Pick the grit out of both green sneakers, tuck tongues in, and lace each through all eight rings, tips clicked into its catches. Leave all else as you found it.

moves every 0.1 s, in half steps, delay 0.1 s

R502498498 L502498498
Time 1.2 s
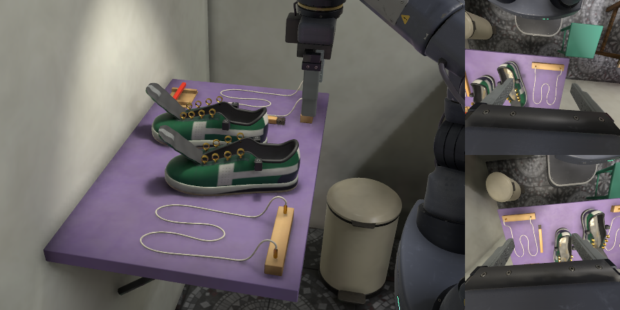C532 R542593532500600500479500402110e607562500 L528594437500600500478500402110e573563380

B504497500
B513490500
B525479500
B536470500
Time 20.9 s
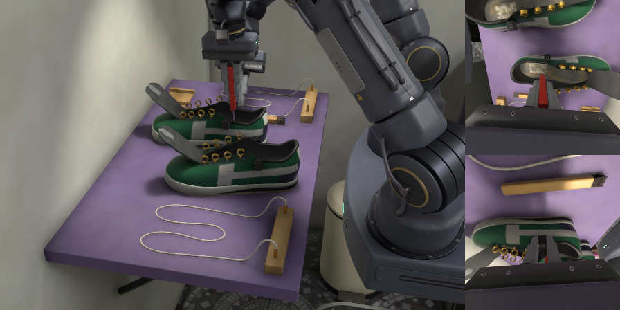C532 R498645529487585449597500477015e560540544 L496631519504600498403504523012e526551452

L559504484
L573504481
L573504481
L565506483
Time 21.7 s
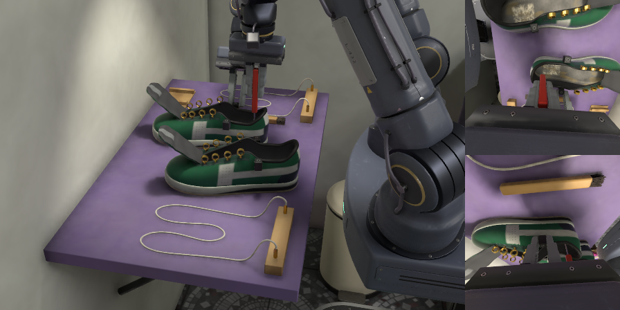C532 R499645529488585449597500477015e560540544 L507631516503600498403503524011e530546449

L427504515
L433504513
L478504502
L525504490
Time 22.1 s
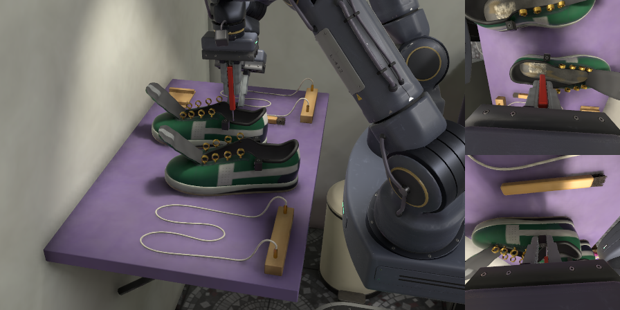C532 R499645529487585449597500476015e560540544 L495631519505600498403505523012e526551452

L557504484
L571504481
L573506483
L563506483
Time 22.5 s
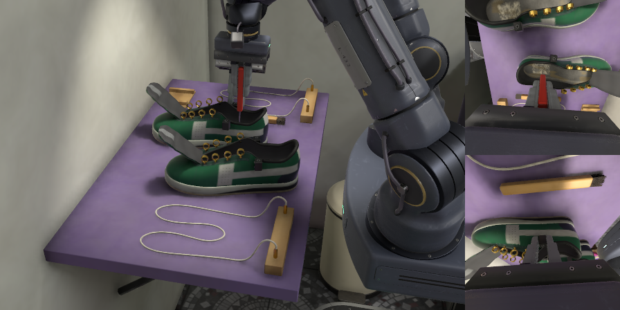C532 R499645529488585449597500476015e560540544 L505632516497600500403497523012e533544447

L524504492
L476504504
L443506512
L429506513
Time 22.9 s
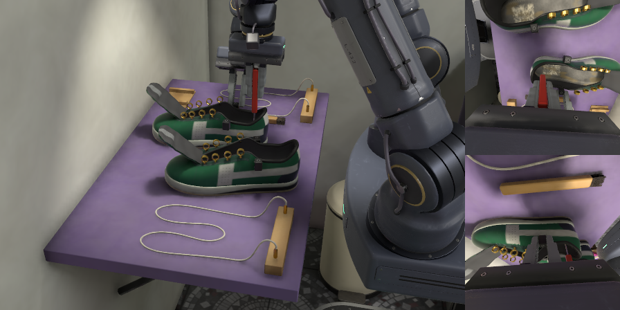C532 R499645529488585449597500477015e560540544 L507632516502600498403502524011e530546449

L425506514
L435504513
L476504504
L527504492
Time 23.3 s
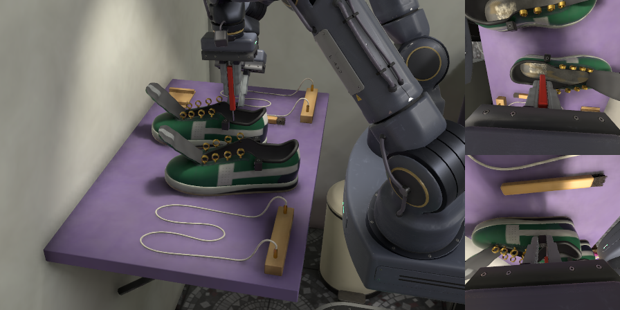C532 R498645529487585449597500476015e560540544 L495632519504600498403505523012e526551452

L559504484
L573504481
L573504481
L565504483
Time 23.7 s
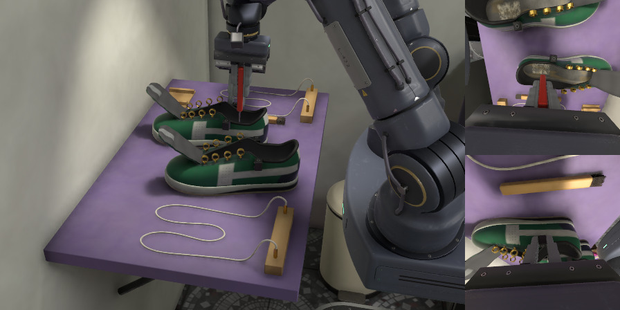C532 R499645529488585449597500476015e560540544 L503632517498600500403498523012e531545448

L524504494
L474504504
L441504512
L431506513
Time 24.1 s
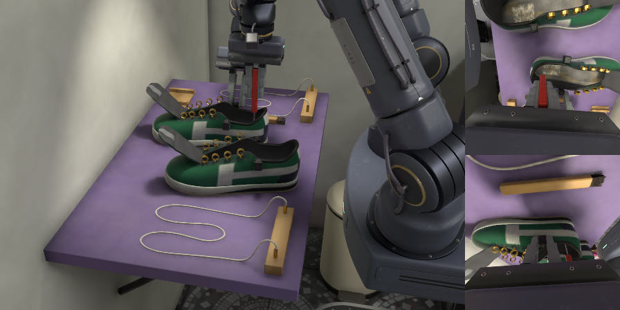C532 R499645529488585449597500477015e560540544 L507632516502600498403502524011e530546449

L431504513
L431504513
L452504507
hold
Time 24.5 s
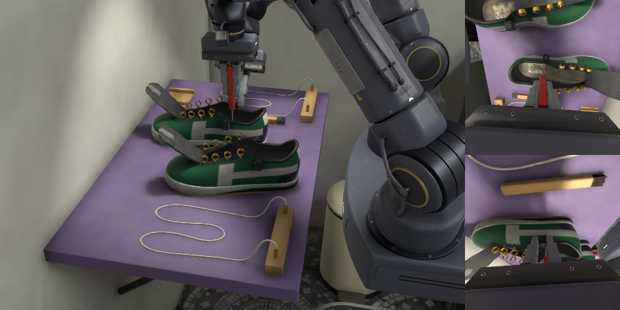C532 R499645529487585449597500476015e560540544 L494632519503600498403503523012e525552452

hold
hold
L510504495
L533504490
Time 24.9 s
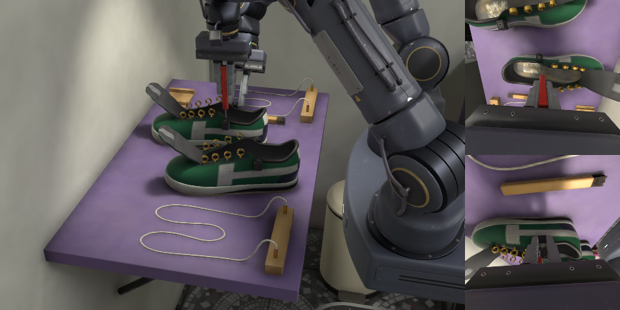C532 R499645529487585449597500476015e560540544 L493632519502600499403503523011e525552452

L559504484500502504500
L575504483
L575504483
L573504483
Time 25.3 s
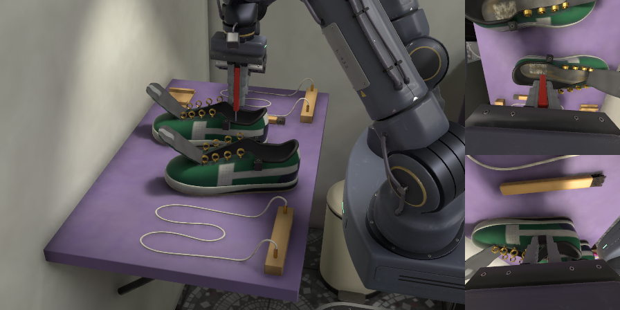C532 R499645529488585449597500476015e560540544 L501632517497600500403497524012e530546449

hold
L498504498
L456504507
L433506513
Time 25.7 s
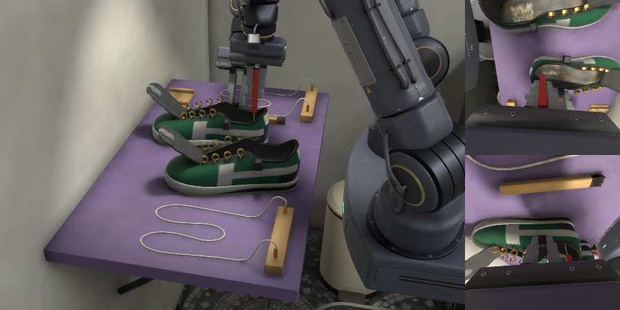C532 R499645529488585449597500477015e560540544 L508632516500600499403501524011e530546448

L429506515
L427504515
L441504510
L466504504
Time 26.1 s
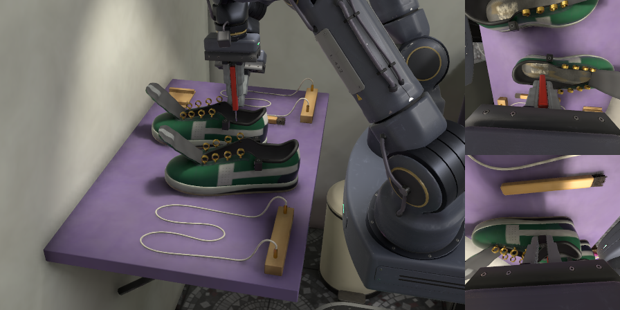C532 R498645529487585449597500476015e560540544 L495632519505600498403505524012e524552452

hold
hold
hold
L508504493
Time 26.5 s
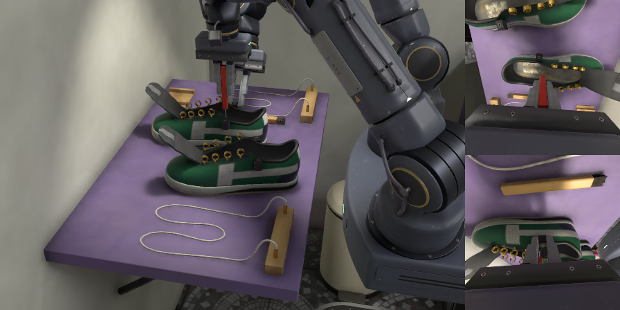C532 R498645529487585449597500476015e560540544 L493632519502600498403503524011e525552452

L531504484
L556504476
L570504471
L572504471
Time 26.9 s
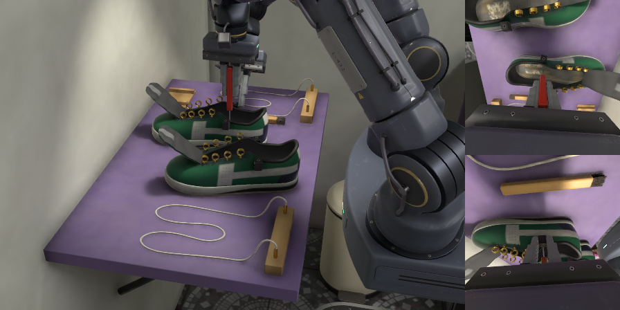C532 R499645529488585449597500476015e560540544 L499632517498600500403498524012e530546448

L572506471
L547506479
L498504494
L456504505
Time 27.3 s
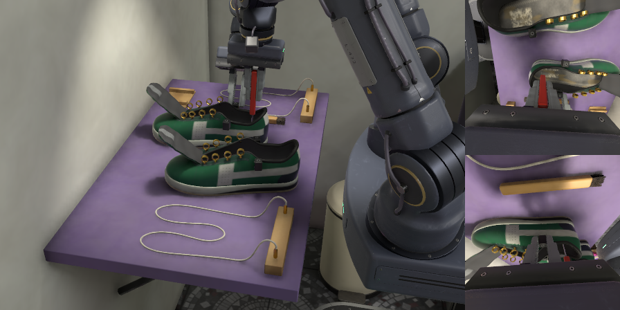C532 R499645529488585449597500477015e560540544 L509632513498600500403498524011e532543445

L435506511
L427506513
L427504515
L452502507
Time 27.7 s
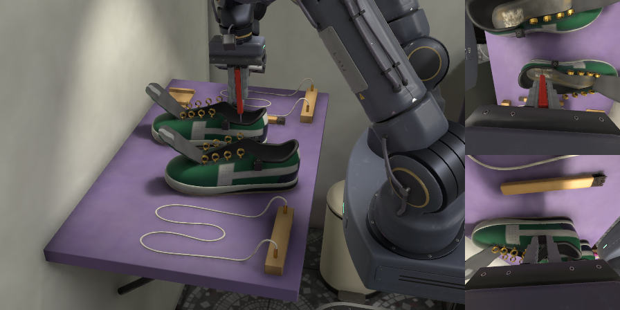C532 R498645529487585449597500476015e560540544 L497632515504600498403505524012e525550449

L506504496
L547504487
L569504481
L577504480
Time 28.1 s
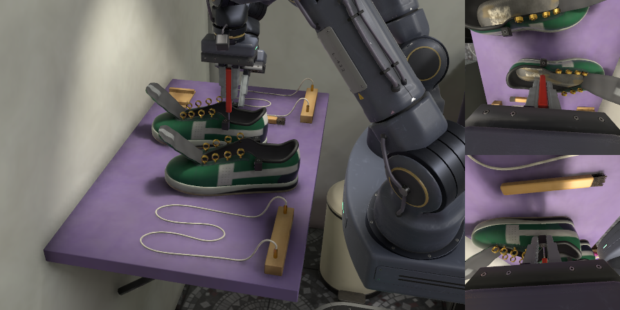C532 R499645529487585449597500476015e560540544 L499632515498600500403498524012e529546447

L575504481
L549504488
L498504500
L457504509
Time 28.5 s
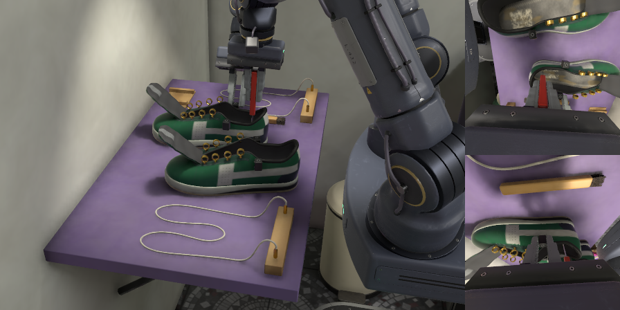C532 R499645529488585449597500477015e560540544 L509632512497600499403498524011e532543445

L433504513
L429504513
L429502513
L456504507
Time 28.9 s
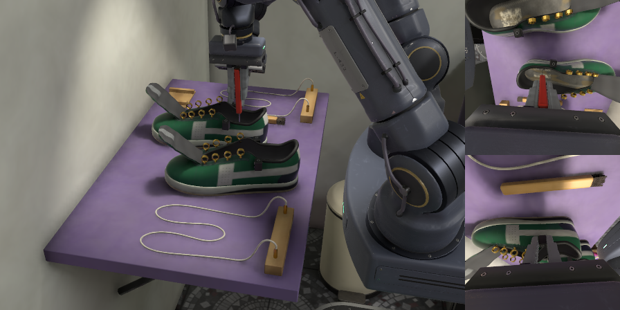C532 R499645529488585449597500476015e560540544 L497632515503600498403503524012e525550449

L508504497
L547504487
L569504483
L579504480
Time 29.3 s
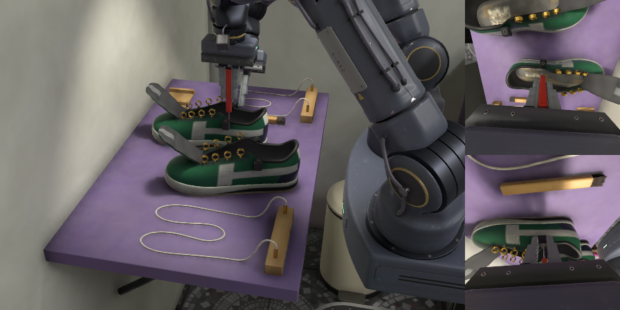C532 R499645529488585449597500476015e560540544 L499632515498600500403498524012e529546447

L575504481
L545504487
L498502498
L455502509
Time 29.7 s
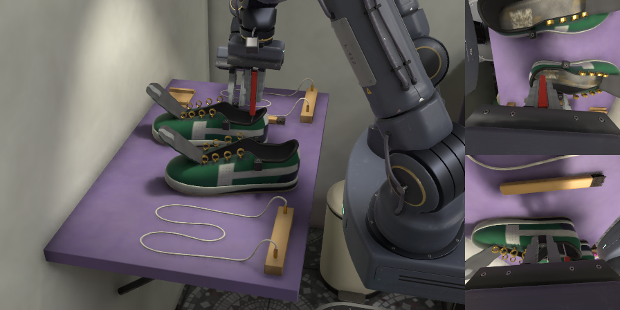C532 R499645529488585449597500476015e560540544 L509632512498600499403498524011e532543445

L435504515
L431504515
L429504515
L456502507
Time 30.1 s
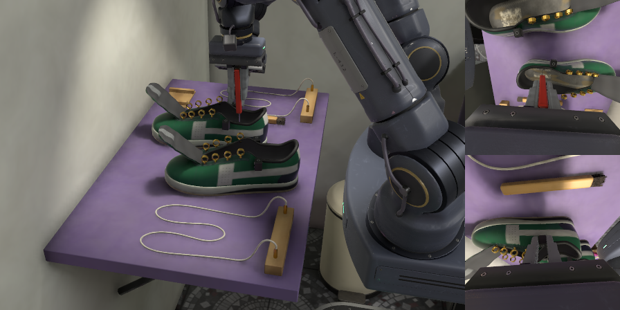C532 R499645529488585449597500476015e560540544 L497632515503600498403504524012e525550449

L508502495
L547504487
L569502483
L575504481
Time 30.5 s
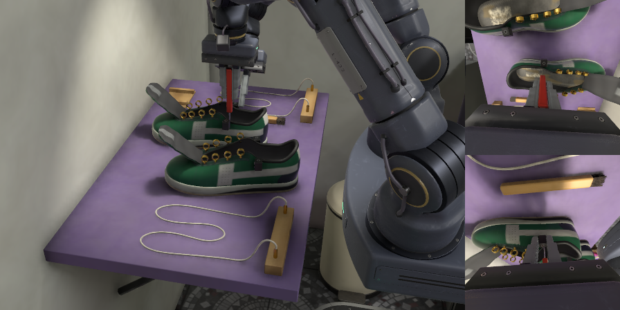C532 R499645529488585449597500476015e560540544 L499633515498600500403498524012e529546447

L575504481
L547504487
L498502498
L455504509
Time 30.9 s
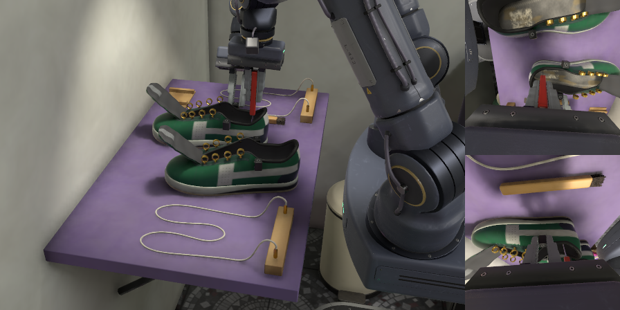C532 R499645529488585449597500477015e560540544 L509633513498600500403498524011e532543445

L435504513
L431504515
L429504513
L458504507
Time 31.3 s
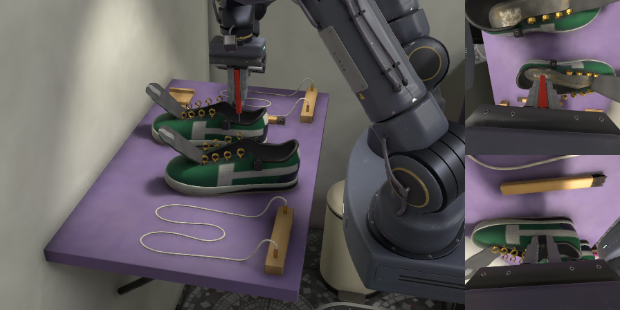C532 R499645529488585449597500476015e560540544 L497633515503600498403504524012e525550449

L508504495
L547504487
L569502483
L577502480
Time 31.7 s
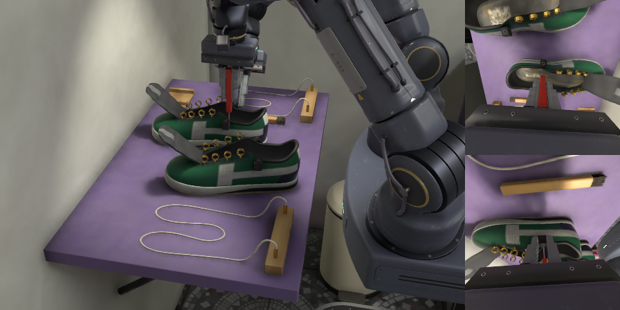C532 R499645529488585449597500476015e560540544 L498633515497600500403498524011e529546446

L575502481
L547502487
L496502500
L455504509
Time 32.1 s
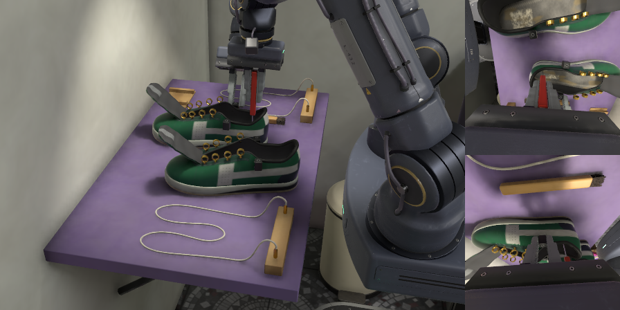C532 R499645529488585449597500477015e560540544 L509633512498600499403498524011e533543444

L435504513
L431504515
L429504515
L454502507
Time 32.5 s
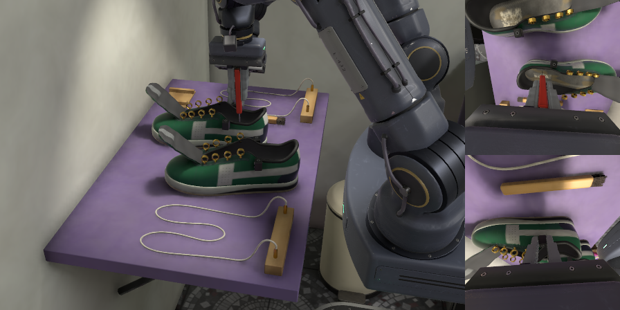C532 R499645529488585449597500476015e560540544 L499633515504600498403504524012e526548448

L506502496
L545502487
L569502483
L577502480
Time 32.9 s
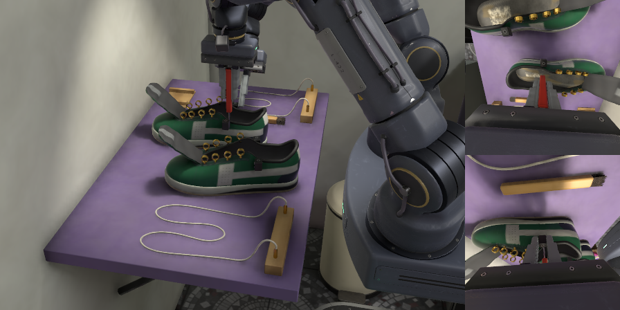C532 R499645529488585449597500476015e560540544 L499633515498600500403498524011e529546447

L573504481
L559504484
L537504491
hold
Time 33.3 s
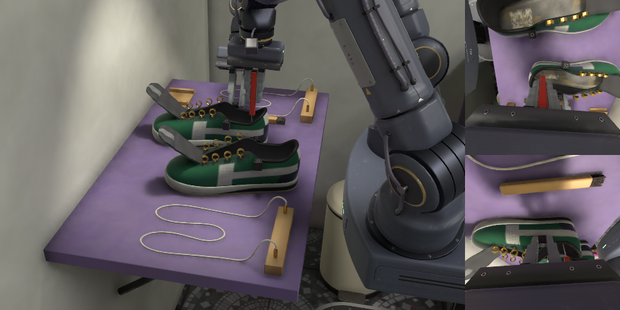C532 R499645529488585449597500477015e560540544 L509633512497600500403497524012e533542444

hold
hold
L496504502
L471502512
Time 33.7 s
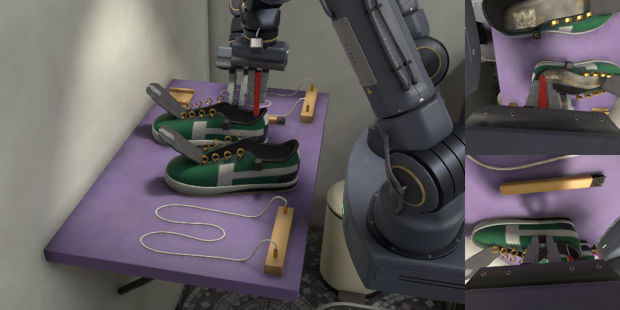C532 R499645529488585449597500477015e560540544 L510633512498600499403498524011e533543444

L447502522
L436504525
L434504525
L430502525
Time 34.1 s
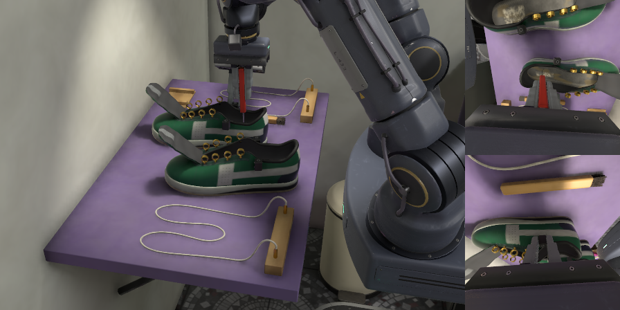C532 R499645529488585449597500476015e560540544 L499633517503600498403504524012e526549450

L459502519
L513504507
L552504498
L574502495
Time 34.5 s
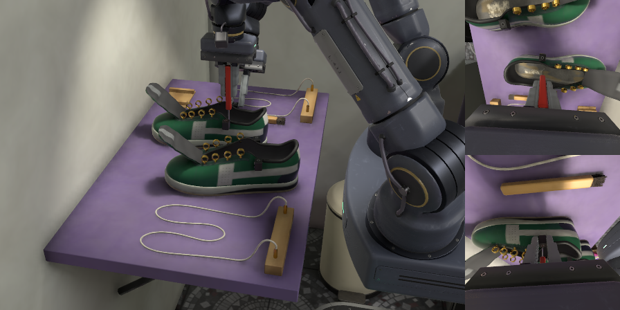C532 R499645529488585449597500476015e560540544 L498633519498600499403498524011e527549451

L578502490
L579504490
L548504495
L498504504
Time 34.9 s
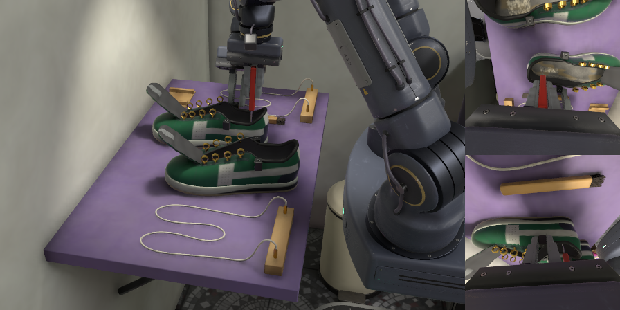C532 R499645529488585449597500477015e560540544 L510633518497600499403497524012e532545449

L457504509
L435504513
L429504515
L427504515
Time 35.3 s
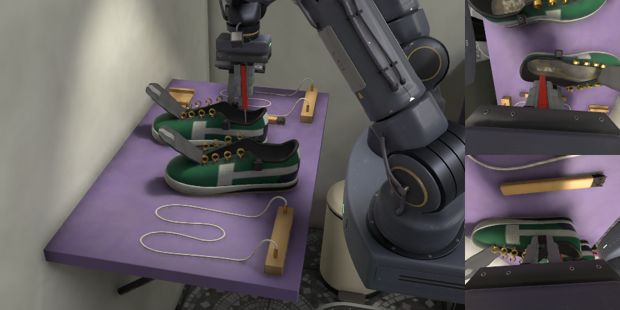C532 R499645529488585449597500476015e560540544 L501633521504600498403505524012e526551452

hold
L504502496
L545502487
L567504481
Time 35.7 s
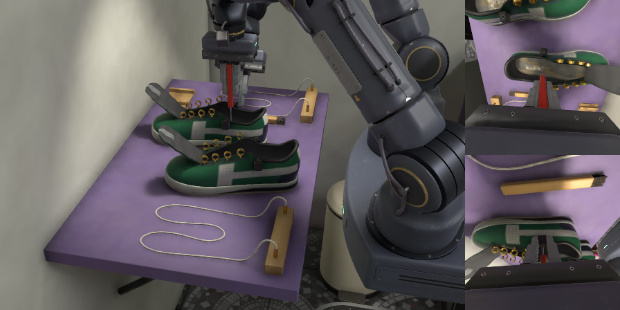C532 R499645529487585449597500476015e560540544 L497633522500600499403500524011e525552453

L575504481
L577504480
hold
L498504498
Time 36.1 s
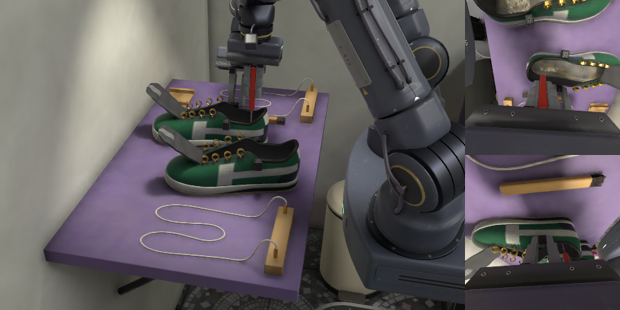C532 R499645529488585449597500477015e560540544 L510633518497600500403497524011e533545449

L456504507
L435504513
L429504515
L427502515
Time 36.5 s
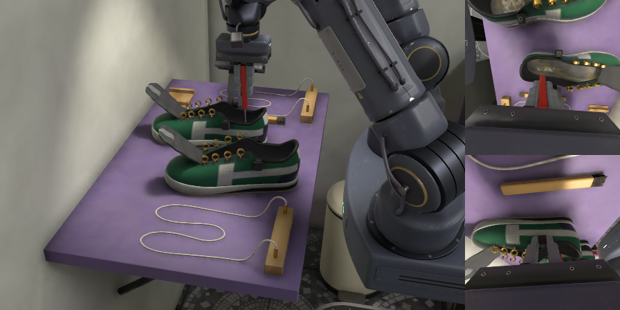C532 R499645529487585449597500476015e560540544 L500633521503600498403504524012e526551452

L456502507
L510504495
L549504486
L569502481
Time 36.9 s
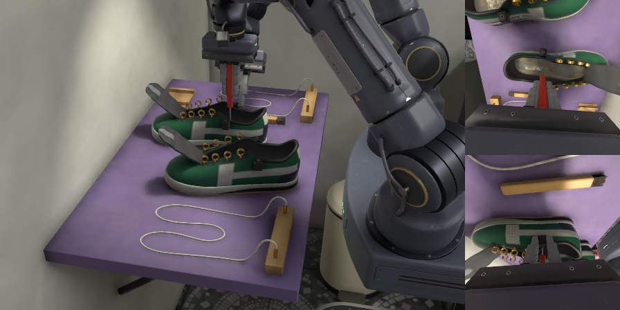C532 R499645529488585449597500476015e560540544 L498633521498600500403498524011e527550452

L577502480
L575504481
hold
L498504498
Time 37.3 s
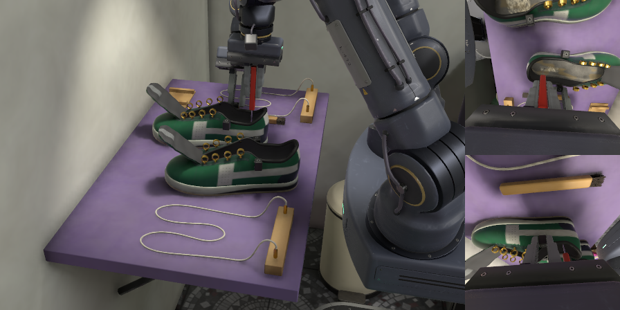C532 R499645529488585449597500477015e560540544 L510633518497600500403498524012e532545449

L457504509
L435504513
L429504513
L429504513
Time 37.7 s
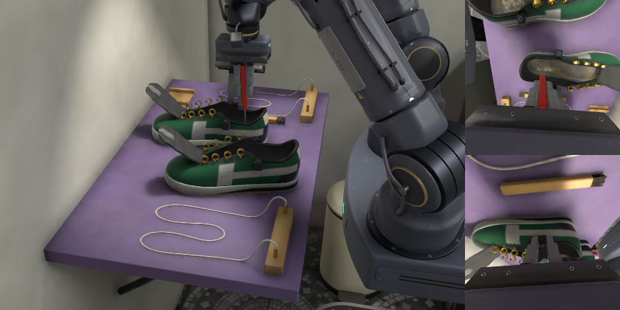C532 R499645529488585449597500476015e560540544 L500633521504600498403504524012e526551452

hold
L508504495
L545504487
L569504483
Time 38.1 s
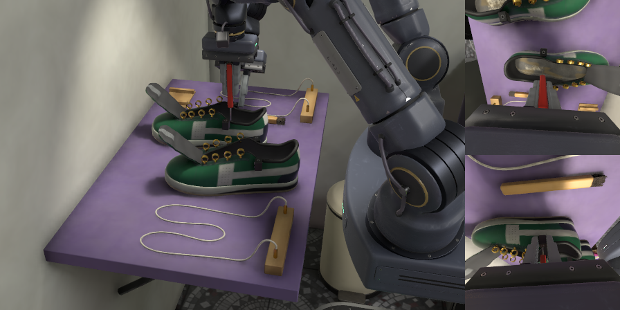C532 R499645529487585449597500476015e560540544 L498633521498600500403498524011e527550452

L577504480
L579504480
hold
L500502500
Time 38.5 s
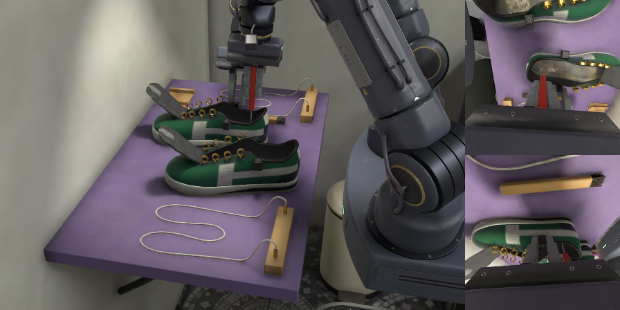C532 R499645529488585449597500477015e560540544 L510633518497600500403498524012e532545449

L457502509
L435504513
L433504513
L431504513
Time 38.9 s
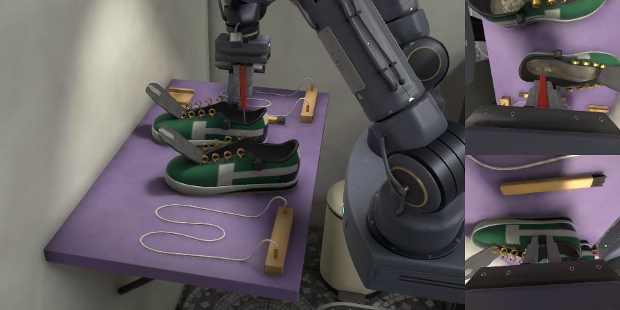C532 R499645529488585449597500477015e560540544 L502633520504600498403504524011e527549451

hold
L506504498
L545502487
L569502483
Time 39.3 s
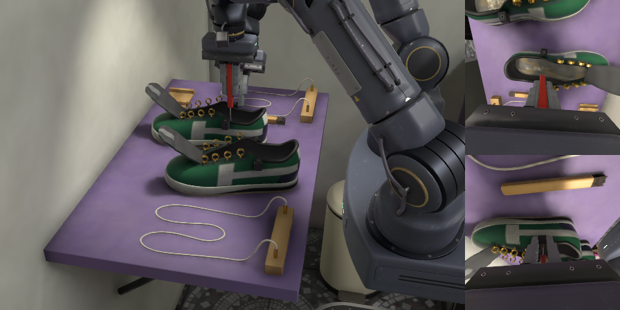C532 R498645529487585449597500476015e560540544 L497633522500600499403500524011e525552453

L577502480
L575504481
L545504487
L496504498
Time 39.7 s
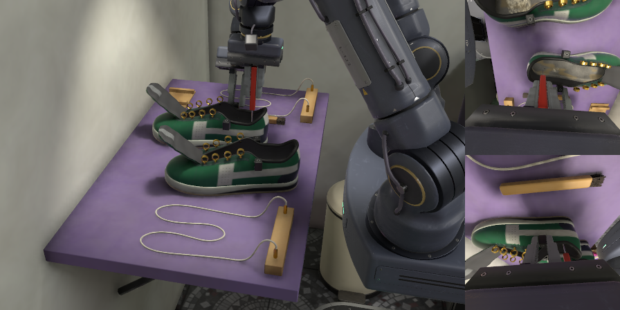C532 R499645529488585449597500477015e560540544 L510633518498600500403498524012e531546449

L457504509
L435504513
L429504515
L429504515
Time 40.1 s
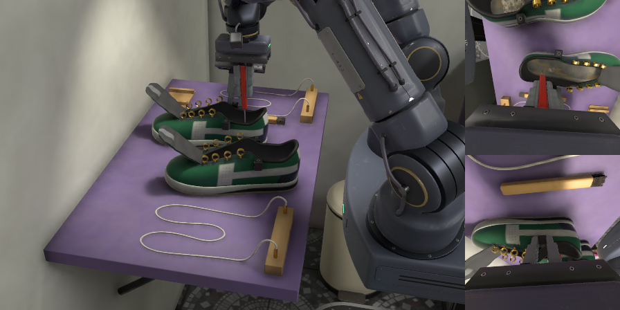C532 R499645529487585449597500476015e560540544 L500633521504600498403505524012e526551452

L443504510
L466504504
hold
hold
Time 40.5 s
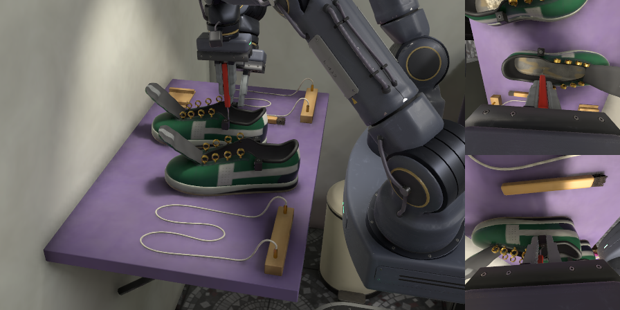C532 R498645529487585449597500476015e560540544 L494633522504600498403504524011e523555455

hold
R500498498500500500500
hold
hold
R502498498
R502498498500500500525
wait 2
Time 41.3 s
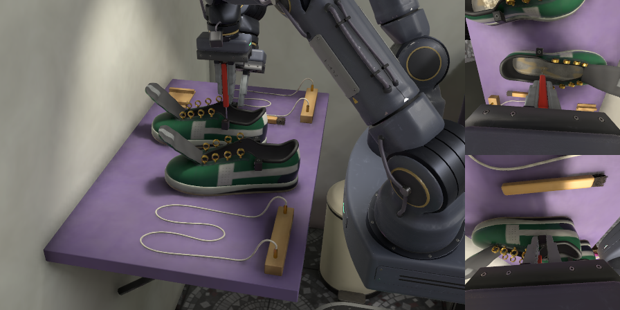C532 R498645529487585449597500476015e560540544 L493633522503600498403503524011e523554454

hold
hold
hold
L496502498
R502490500 L496488498
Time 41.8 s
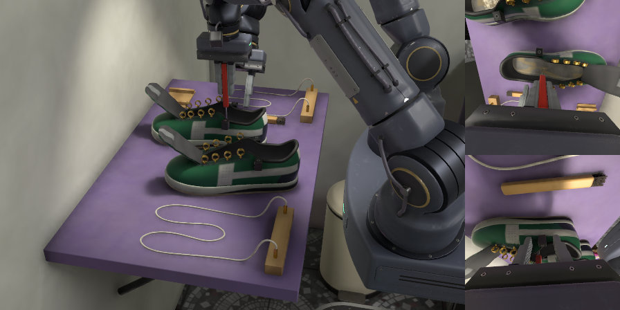C532 R498645529487585449597500476040e560540544 L493633522502600498403503524011e523554454

R504476500 L496466498
R504456504 L504430498
R506442506 L506402498
R506440502500498500500 L505396492500498500500
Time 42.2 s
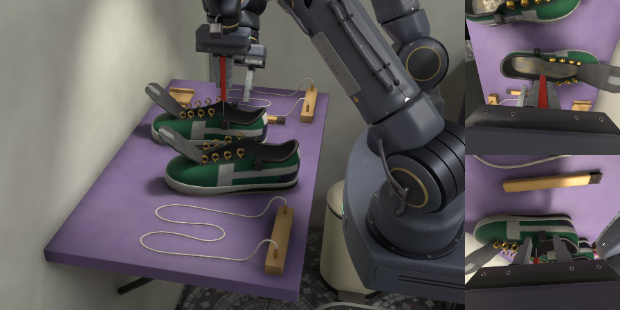C532 R499640530487585449597500476040e563539544 L492627522500600499403500524011e525552453

R507446489500496500500 L508410477500496500500
R513462463500492500500 L516436451500492500500
R523480432500488500500 L526468422500488500500
R528494414500486500500 L533490401500486500500
